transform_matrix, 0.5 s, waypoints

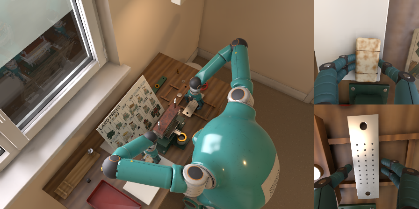R 345 -329 24, -1 -7 -100, -100 0 1, 68, tips 0 -43 145, 12 42 146, -12 42 146. L 367 138 29, 0 9 -100, 100 0 0, 48, tips 0 34 146, 12 -32 147, -12 -31 146. Base. Camera -7 602 1511, 31 -45 -84, -84 -55 -1
right matrix: 0.005 -1.000 -0.006 0.345 -0.998 -0.005 -0.069 -0.329 0.069 0.006 -0.998 0.024; gripper: 0.068; thumb: 0.000 -0.043 0.145; index: 0.012 0.042 0.146; middle: -0.012 0.042 0.146
left matrix: -0.004 1.000 -0.005 0.367 0.996 0.004 0.091 0.138 0.091 -0.004 -0.996 0.029; gripper: 0.048; thumb: 0.000 0.034 0.146; index: 0.012 -0.032 0.147; middle: -0.012 -0.031 0.146
base: 0.000 0.000 0.000

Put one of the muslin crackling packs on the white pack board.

right matrix: 0.015 -1.000 -0.003 0.345 -0.998 -0.015 -0.064 -0.329 0.064 0.004 -0.998 0.023; gripper: 0.040; thumb: 0.000 -0.033 0.145; index: 0.012 0.032 0.146; middle: -0.012 0.032 0.146
left matrix: 0.007 1.000 0.000 0.367 0.997 -0.007 0.077 0.134 0.077 0.000 -0.997 0.077; gripper: 0.062; thumb: 0.000 0.040 0.146; index: 0.012 -0.037 0.147; middle: -0.012 -0.040 0.147
base: -0.001 0.000 0.000
